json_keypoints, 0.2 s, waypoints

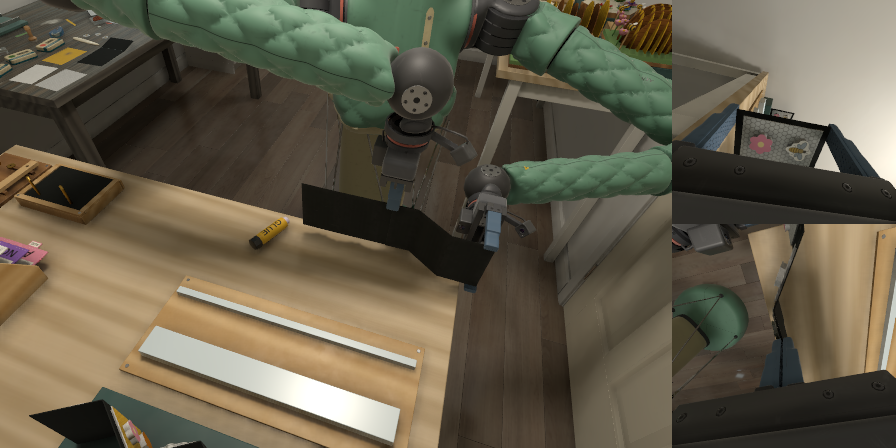R 621 -53 134, 0 -2 -100, 96 -27 1, 1. L 702 93 70, 96 -28 -1, 1 0 100, 107. Camera 1097 -152 585, -68 0 -73, -2 100 3
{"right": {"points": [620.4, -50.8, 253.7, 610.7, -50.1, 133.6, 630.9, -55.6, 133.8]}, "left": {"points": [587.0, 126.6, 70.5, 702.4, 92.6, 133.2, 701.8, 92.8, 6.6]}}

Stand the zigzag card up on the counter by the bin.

{"right": {"points": [611.9, -28.6, 252.2, 602.2, -28.2, 132.2, 622.2, -33.2, 132.3]}, "left": {"points": [586.7, 126.1, 71.2, 702.1, 91.6, 128.7, 701.3, 91.8, 11.9]}}
